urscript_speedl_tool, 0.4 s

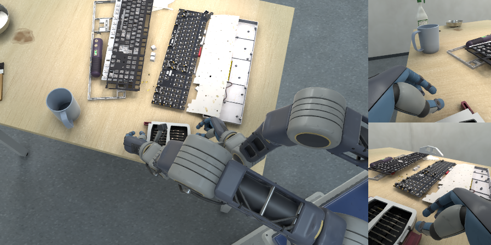R 50 1063 411, -71 71 7, 9 0 100, 5, tips 13 26 104, 13 51 106, 5 37 62, -9 34 55. L -156 1080 407, 1 74 67, 100 0 -1, 5, tips 13 -26 105, 13 -52 106, 5 -37 62, -8 -34 55. Camera 1120, 0 92 38, 100 0 0

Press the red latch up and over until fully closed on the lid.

speedl(in_tool([-0.006, -0.029, 0.034, 0.02, 0.00, -0.02]), a=5) # right
rq_move(239) # right
set_thumb([0.000, 0.000, 0.000]) # right
set_index([0.000, 0.000, 0.000]) # right
set_middle([0.000, 0.000, 0.000]) # right
set_ring([0.000, 0.000, 0.000]) # right
speedl(in_tool([-0.011, -0.013, 0.026, -0.13, 0.00, 0.16]), a=5) # left
rq_move(238) # left
set_thumb([0.000, 0.000, 0.000]) # left
set_index([0.000, 0.000, 0.000]) # left
set_middle([0.000, 0.000, 0.000]) # left
set_ring([0.000, 0.000, 0.000]) # left
